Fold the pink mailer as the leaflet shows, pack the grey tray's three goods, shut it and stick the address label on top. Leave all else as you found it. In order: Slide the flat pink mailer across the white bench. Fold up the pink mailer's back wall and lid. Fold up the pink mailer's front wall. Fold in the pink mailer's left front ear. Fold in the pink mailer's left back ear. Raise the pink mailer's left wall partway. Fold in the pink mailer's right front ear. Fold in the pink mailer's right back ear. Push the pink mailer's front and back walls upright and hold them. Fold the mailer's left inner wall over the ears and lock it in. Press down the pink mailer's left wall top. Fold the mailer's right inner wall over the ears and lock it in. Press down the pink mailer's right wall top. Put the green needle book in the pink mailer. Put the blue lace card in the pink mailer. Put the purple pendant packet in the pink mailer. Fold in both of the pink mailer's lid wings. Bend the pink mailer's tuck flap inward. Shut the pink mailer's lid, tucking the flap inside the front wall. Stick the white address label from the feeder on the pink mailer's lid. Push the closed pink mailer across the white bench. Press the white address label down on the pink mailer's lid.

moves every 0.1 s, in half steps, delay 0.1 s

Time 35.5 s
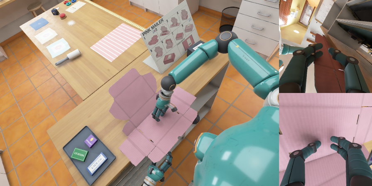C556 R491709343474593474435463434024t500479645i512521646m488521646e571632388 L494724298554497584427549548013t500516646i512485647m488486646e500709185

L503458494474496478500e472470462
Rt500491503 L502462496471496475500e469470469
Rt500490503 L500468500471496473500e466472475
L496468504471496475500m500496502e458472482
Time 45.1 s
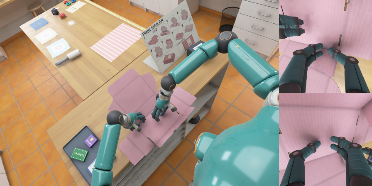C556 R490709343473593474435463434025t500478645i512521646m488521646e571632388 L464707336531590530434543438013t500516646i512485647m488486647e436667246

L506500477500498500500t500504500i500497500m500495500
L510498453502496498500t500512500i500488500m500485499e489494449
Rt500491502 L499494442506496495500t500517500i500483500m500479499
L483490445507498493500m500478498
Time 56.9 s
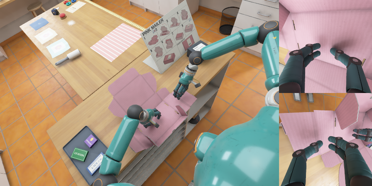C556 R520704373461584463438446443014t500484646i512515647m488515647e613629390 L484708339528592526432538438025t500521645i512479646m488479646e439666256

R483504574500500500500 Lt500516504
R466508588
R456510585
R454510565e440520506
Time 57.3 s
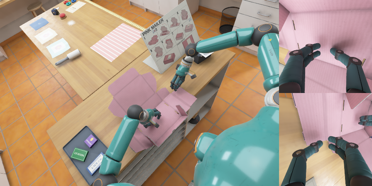C556 R517705389460584463438446443014t500484646i512515647m488515647e608633391 L484708339527592526432538438025t500521645i512479646m488479646e439667256

R454508546e444514503
R456506540e446516501
R456508528e448516499 Lt500515504
R453506510
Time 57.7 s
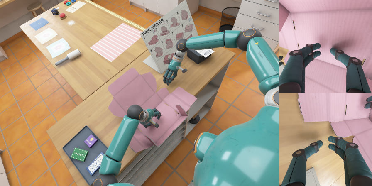C556 R507706400460584463438446443014t500484646i512515647m488515647e596638392 L484708339528592526432538438025t500521645i512479646m488479646e439667256

R458506486
R471504469
R500500452
R534500437
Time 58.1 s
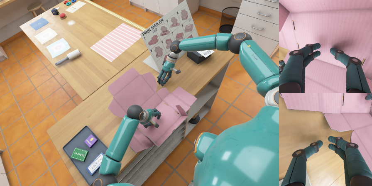C556 R499707398460584463438446443014t500484646i512515647m488515647e589639392 L484708339528592526432538438024t500521645i512479646m488479646e439666256

R552500431e567472504
R552502429e560474500
R536498432e544478498
R520494432e524478496
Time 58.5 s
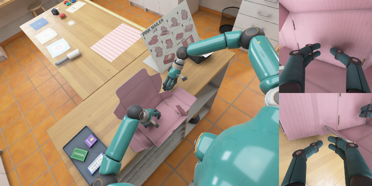C556 R508707384460584463438446443013t500484646i512514646m488515647e601635392 L484708339527592526432538438024t500521645i512479646m488479646e439667256

R502494432502500496500e500480498
R482496435505500493500
R466500441507500491500
R453502452509500491500
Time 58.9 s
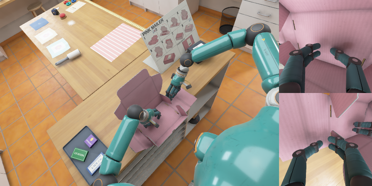C556 R509706370462586465437449442013t500484646i512514646m488515647e601631392 L484708339527592526432538438025t500521645i512479646m488479646e439666256

R451506468509500491500
R448506483507500491500
R453504496505500493500e441498493 Lt500515503
R460504506e457500494
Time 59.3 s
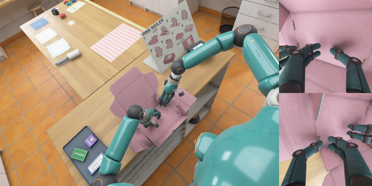C556 R499707362468590471434456439013t500484646i512515647m488514646e588630391 L484708339527592526432538438025t500521645i512479646m488479646e439666256

R484502505500500500500e490502499
R518498496498500502500e522498504
R542496498496500504500e549494505
R553492509495500507500e565494506
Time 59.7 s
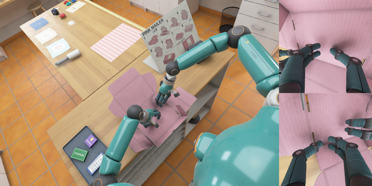C556 R496707362469590471433457439013t500484646i512515647m488514647e585630391 L484709339528592526432538438024t500520644i512479646m488479646e439667256

R554490519493500507500e571496503
R554494521493500507500e570500501
R540492518494500505500
R519498510 Lt500515504
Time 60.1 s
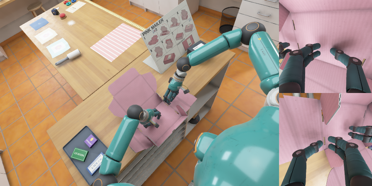C556 R508705366464587468436451441013t500484646i512515647m488515647e599628392 L484709339528592526432538438025t500521644i512479646m488479646e439666256

R502500504498498500500
hold
R500500500500500500500
hold
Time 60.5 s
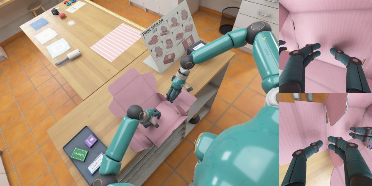C556 R510704367463586466436450441013t500484646i512515647m488515647e602629392 L484709339528592526432538438024t500521644i512479646m488479646e439666256

hold
hold
R525492508489508495500t500492500i500508500m500508500
R547484514479516490500t500483500i500517500m500517500
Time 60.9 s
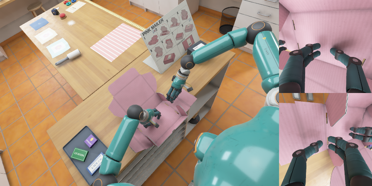C556 R511704367463587466436450441013t500484646i512515647m488515647e602629392 L484709339528592526432538438024t500521644i512479646m488479646e439666256

R550484515473520488500t500476500i500523500m500523500
R537488513473520488500t500473500i500527500m500526500
R523492510473520486500t500472500i500529500m500529500 Lt500515504
R515496509473520486500t500473500i500527500m500527500
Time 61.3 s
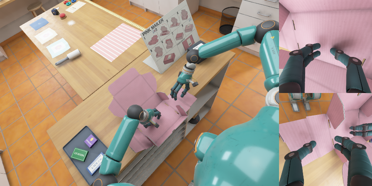C556 R520701369464583456426446460056t500462646i512535647m488535647e611628390 L484708339527592526432538438025t500521645i512479646m488479646e439666256

R511498509473520488500t500472500i500527500m500527500
R509500509475520488500t500474496i500525496m500525496
R505498510475520488500t500473489i500529488m500529488e500504500
R505500508473520486500t500475484i500531483m500531483e498504500
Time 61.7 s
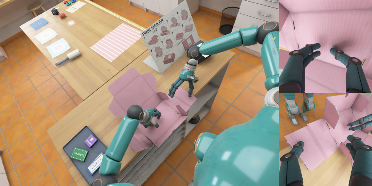C556 R523700371464576446417448482124t500428646i512569647m488569647e613630390 L484708339528592526432538438024t500521645i512479646m488479646e439666256

R503500508473520486500t500478483i500526484m500527484
R501504508475520488500t500484487
R499502508475520488500t500492493i500507495m500507495
R497504506473520488500t500497497
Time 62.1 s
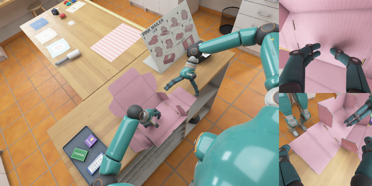C556 R524699372462568437411454505126t500401629i512599631m488601630e613632390 L484708339528592526432538438025t500521645i512479646m488479646e439666256

R495504507473520488500
R495506507475520488500e500528502
R493506507475520488500
R491510507475520486500e502538500
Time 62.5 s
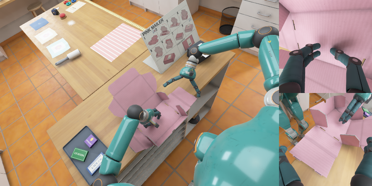C556 R523700373458558431410465526126t500398626i512602629m488602629e613636391 L484708339528592526432538438024t500521645i512479646m488479646e439666256

R483510508475520488500e498542498
R480516506473520488500e498544496
R474518506473520488500e490544497
R471522507475520488500e486548497
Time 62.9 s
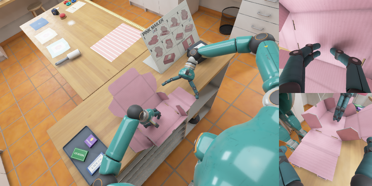C556 R520702374452548427413480545126t500398626i512602629m488602629e612645391 L484708339527592526432538438025t500521645i512479646m488479646e439666256

R464524505475520488500e484550496
R460526502475520490500e479554492
R445524489476510500500e463568487
R433522474479502510500e448580481
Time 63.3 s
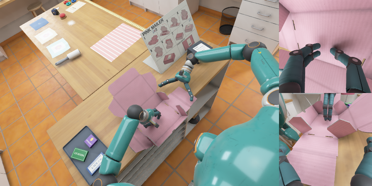C556 R513706375445538426419498559126t500398626i512602629m488602629e608656390 L484708339527592526432538438024t500521645i512479646m488479646e439666256

R440520463487498509500e456568482
R458508464e481540486
R492502463502500500500e515522491
R520498460504502498500e545512492
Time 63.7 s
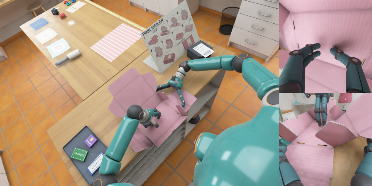C556 R501710369443527422419500559126t500398626i512602629m488602629e599669386 L484708339528592526432538438024t500521645i512479646m488479646e439666256

R538502456510504497500e564502494
R538502454516506497500 Lt500515503
R519506462518512496500
R500508474518518496500
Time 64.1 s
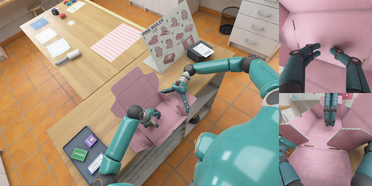C556 R507710360442534426421497561126t500398626i512602628m488602629e611669385 L484708339528592526432538438025t500521645i512479646m488479646e439666256

R488506481516522495500
R486504483511522493500
R489502489505512493500
hold
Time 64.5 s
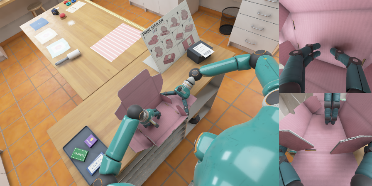C556 R506711356432544441432493573126t500398626i512603628m488602629e617664386 L484708339527592526432538438025t500521645i512479646m488479646e439666256

R496500496
R496500496500498500500
hold
hold
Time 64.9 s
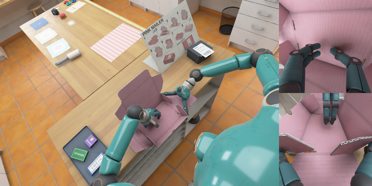C556 R506711356431545443433493574126t500398625i512603628m488602629e618663386 L484708339527593526432538438025t500521644i512479646m488479646e439666256

R498498496498498498500m500495503
R498492498498498496500m500487508
R500488500498498496500t500504503i500496503m500498502 Lt500514504
R502484500496496496500m500501500
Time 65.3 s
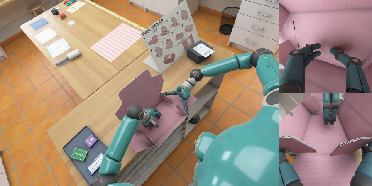C556 R506710356432545442433495574126t500398625i512603628m488595633e618662386 L484708339527592526432538438025t500521644i512479646m488479646e439666256

R502480502496498498500t500505505i500495504m500503499
R502480502494498499500t500503503
R502482502494498501500
R500486502494500501500t500502501i500497502m500498501
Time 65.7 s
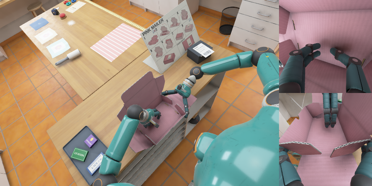C556 R507706355433544440432499574126t500402629i512600631m488598633e618661386 L484708339527592526432538438024t500521645i512479646m488479646e439666256

Rt500502501i500497502
R500498500t500502502i500497503m500498501
Rt500503502i500496503m500498501
Rt500503502i500495503m500497501
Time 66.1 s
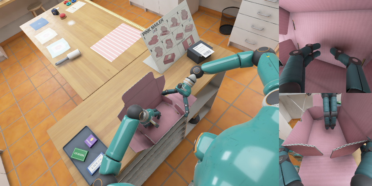C556 R508705356433542439433500574126t500403630i512599631m488596634e619661386 L484708339527592526432538438024t500521645i512479646m488479646e439666256

Rt500504503m500497502 L498508496t500519503i500496500m500495500
R498502500t500504503i500495503m500497502 L501474494t500528502i500489500m500488500
Rt500505504i500495503m500496502 L503432492t500529501m500489500
R498502500t500506504i500494504m500495503 L505402493t500514499i500492500
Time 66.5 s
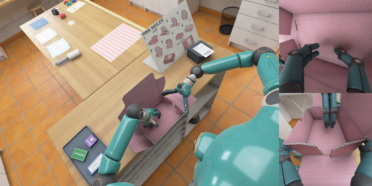C556 R507705356433542439433500574126t500406632i512595633m488592636e619661386 L485705338528593526432538437048t500539647i512473646m488473647e438666256

R500504500t500509506i500491505m500493504 L503398490t500494499
R500506500t500509505i500491505m500493503 L488410475502500496500t500487499
R500506500t500509505i500490505m500493503 L470422459505500493500
R500506498t500509505i500491504m500490504 L452446440509500491500t500494499
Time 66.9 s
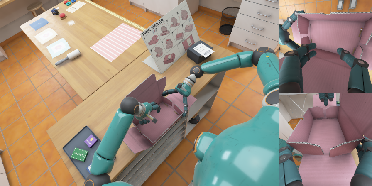C556 R507705356433542439433500574126t500412636i512589637m488586639e619661386 L483684334529592527433540438053t500538646i512468646m488468647e435656256

L439466429509500489500t500497500e476486392
Rt500504503i500496502m500492504 L435478424509500487500e483488381
Rt500500501i500500501 L433480424511500487500
Rt500499499i500502499m500496502 L433488424511500487500
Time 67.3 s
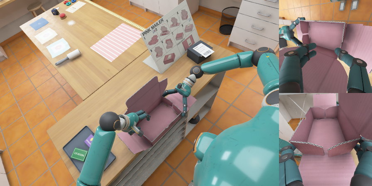C556 R507705356433542439433500574126t500416639i512584639m488582640e619661386 L471676319536587534436549441049t500534646i512468646m488468647e431652235

Rt500499500i500500501m500499501 L433494424511500487500
Rt500499500m500500501 L431508426509500487500
Rt500499500i500501500m500501500 L431520428509502489500
Ri500499501m500501500 L431530430509502489500
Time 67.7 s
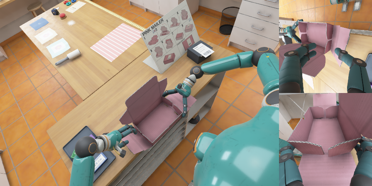C556 R507705356433542439433500574126t500412637i512586639m488584640e619661386 L456676304544580541441560445049t500533646i512468646m488468647e433650210

Rt500499500i500499500m500502499 L433536430509500489500
Ri500499500 L444552435511500487500
Rm500502498 L458570442513500487500
Ri500500501 L478584460513500485500
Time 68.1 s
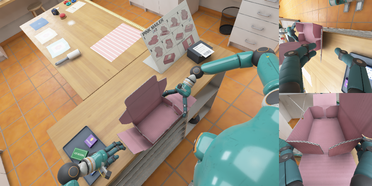C556 R507705356433542439433500574126t500410636i512587638m488586639e619661386 L443685290551572547447569451049t500533646i512468646m488468647e439651193

L496586480513500485500
Rt500501500i500499500m500502499 L514574505513500485500
Ri500498501 L526554522513500487500e513550507
L535530535509500491500
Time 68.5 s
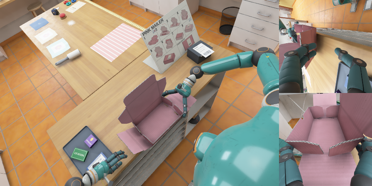C556 R507705356433542439433500574126t500410636i512589637m488587638e619661386 L443701287558561554456580459049t500533646i512468646m488468647e444663189

Ri500499501 L538508543
L537476547496500504500
L531446547489500511500
L533434553486500517500
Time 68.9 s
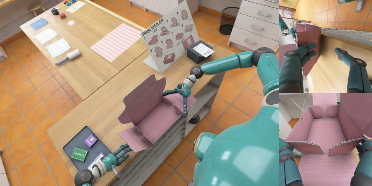C556 R507705356433542439433500574126t500410636i512590637m488588637e619661386 L451699296559560554456580460049t500533646i512468646m488468647e444667193

L540438559484500520500
L552452559485500515500
L558468559489500511500
L551488549495500507500
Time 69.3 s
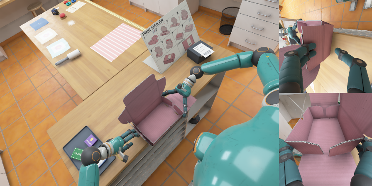C556 R507706356433542439433500574126t500410636i512590637m488588637e619661386 L461688308551572547446569451048t500533646i512468646m488468646e436660205

L536502539
L527514532
L525520530
L523528526498498500500i500498501e500514526
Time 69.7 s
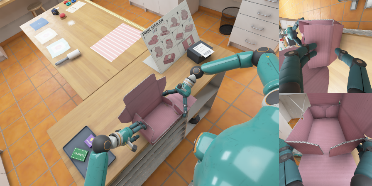C556 R507706356433542439433500574126t500410636i512590637m488588637e619661386 L468689316549574546445567450047t500533646i512469646m488469646e434662216

L518532522496498502500i500497501m500498501e500510524
L512532517496500504500m500498501
L507528509
L505518506498500502500
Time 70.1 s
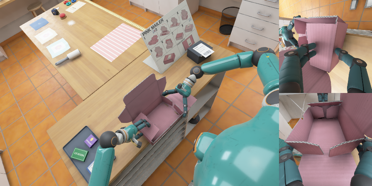C556 R507706356433542439433500574126t500410636i512590636m488588637e619661386 L471695320548576544444565449050t500534646i512467647m488467647e434665221

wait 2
Li500501500
Rt500502501i500494503m500498501 Lt500499500m500502499
Rt500506504i500487507m500493504 Li500502500
Rt500513507i500480510m500487507 Lm500503499
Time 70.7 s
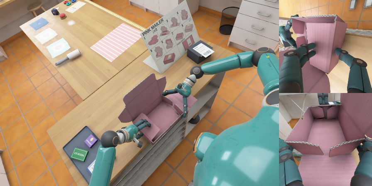C556 R508706356433542439433500574126t500410636i512591636m488588638e619661386 L472696321547577544444564448051t500534645i512466647m488466647e434666222

Rt500519509i500474511m500482508 Lt500498500
hold
R496502496500498500500i500483506m500487505 Li500502499
Rt500510504i500488505m500490504
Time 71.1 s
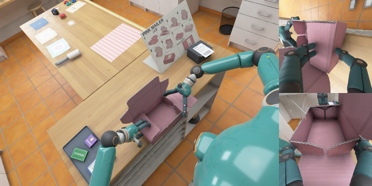C556 R508705356433542439433500574126t500416639i512579642m488579642e619661386 L472696321547577544444564448050t500534645i512466647m488468646e434666222

Rt500509504i500489504m500491503 L502504502i500503499
Rt500508504i500490504m500492503
Ri500491504m500493503 Lt500497500i500502500
R498502496t500508504m500494503
Rt500505503i500496503m500497502
Ri500496502
Rt500506504i500495503m500495503 Lm500501500
Rt500505503i500496502m500496502 Lt500497501m500501501
Rt500504502i500498501m500498501
Rt500503501i500499500m500499500
Rt500502501i500500501m500499500 L502504502500500500500t500498500i500505500m500505500
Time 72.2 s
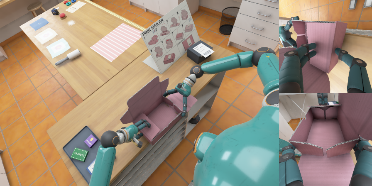C556 R508705356433542439433500574126t500415639i512581642m488580643e619661386 L471696320547577544444564448049t500534646i512468646m488467647e434666222

Rt500500501i500499501m500499501 L505508506491500511500t500500499m500506499
Rt500499500i500499500m500500501 L505512510480502520500
Rt500498498i500500499m500501499 L505516512474502527500i500505500m500506500
Rm500501499 L505520510475500529500t500494500i500502500m500503500
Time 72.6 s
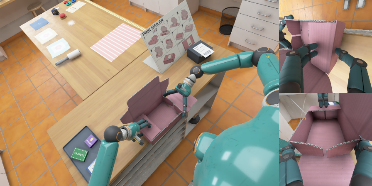C556 R507705356433542439433500574126t500413639i512582641m488581642e619661386 L472698321539585536438553443045t500534645i512472646m488471646e433664227

Rt500499499 L505520506475500529500t500492500
L504522504474500527500t500492499i500502499
Rt500499500i500503499m500502500 L507526505472500527500i500503499m500502499
Rt500503501i500500501m500499500 L507530505473500529500
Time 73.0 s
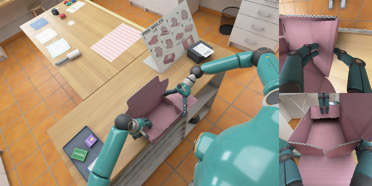C556 R507705356433542439433500574126t500411637i512584640m488582641e619661386 L472702322520596519429528435039t500530645i512474646m488473646e433660240

Rt500506503i500497502m500496502 L504530504474500527500m500502500
Rt500504502i500496501m500496501 L504528502476500524500t500495499i500502500m500503500
Ri500495502 L502524500480500522500t500494499i500503500
Rt500503502m500497502 L502518500484500518500t500493499i500504500m500504500
